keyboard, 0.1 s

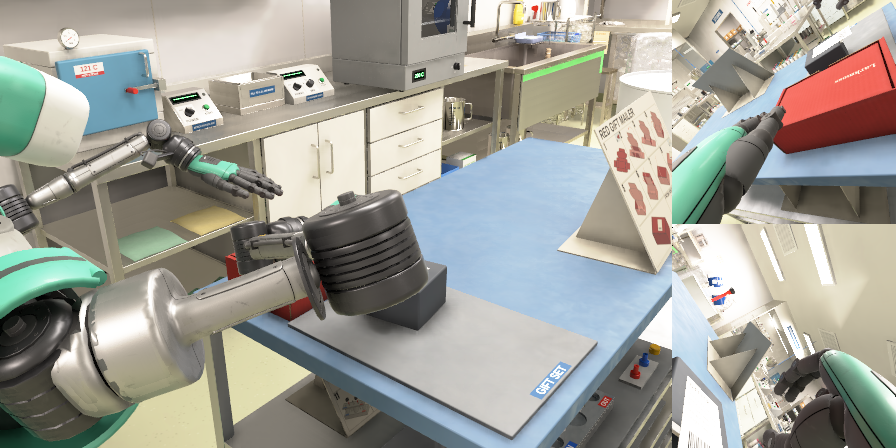R 61 406 878, 80 58 17, 39 -71 59, 36, tips 15 21 125, 24 72 125, 6 73 125, -10 40 66, -21 39 60. L -228 480 1196, 27 96 -5, -95 27 18, 29, tips 56 -104 75, 27 -142 99, 4 -153 102, -18 -145 98, -40 -122 85. Base. Camera 1424, -1 39 92, 100 3 0

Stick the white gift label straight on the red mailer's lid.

R> x1 L> index 0 1 1 B -13 0 0.0
